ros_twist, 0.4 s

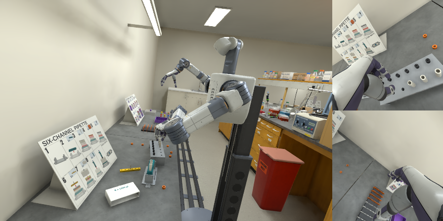R 376 -409 462, 0 0 -100, 100 0 0, 96, tips 15 -12 123, 21 106 124, 4 106 125, -13 107 122, -28 104 102. L 408 -22 135, 1 0 -100, -98 -22 -1, 9, tips 15 -30 124, 15 -64 126, 7 -44 74, -10 -40 66, -21 -39 59. Base. Camera 434 1026 565, -4 -98 -22, -99 2 12

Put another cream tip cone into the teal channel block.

right_twist: {linear: {x: 0.000, y: 0.000, z: 0.000}, angular: {x: 0.00, y: 0.00, z: 0.00}}
right_gripper: {position: 0.096}
right_thumb: {thumb_x: 0.000, thumb_y: 0.000, thumb_z: 0.000}
right_index: {index_x: 0.000, index_y: 0.000, index_z: 0.000}
right_middle: {middle_x: 0.000, middle_y: 0.000, middle_z: 0.000}
right_ring: {ring_x: 0.000, ring_y: 0.000, ring_z: 0.000}
right_little: {little_x: 0.000, little_y: 0.000, little_z: 0.000}
left_twist: {linear: {x: -0.013, y: -0.081, z: -0.050}, angular: {x: 0.01, y: 0.02, z: 0.00}}
left_gripper: {position: 0.009}
left_thumb: {thumb_x: 0.000, thumb_y: 0.000, thumb_z: 0.000}
left_index: {index_x: 0.000, index_y: 0.000, index_z: 0.000}
left_middle: {middle_x: 0.000, middle_y: 0.000, middle_z: 0.000}
left_ring: {ring_x: 0.000, ring_y: 0.000, ring_z: 0.000}
left_little: {little_x: 0.000, little_y: 0.000, little_z: 0.000}
cmd_vel: {linear: {x: 0.000, y: 0.000}, angular: {z: 0.000}}
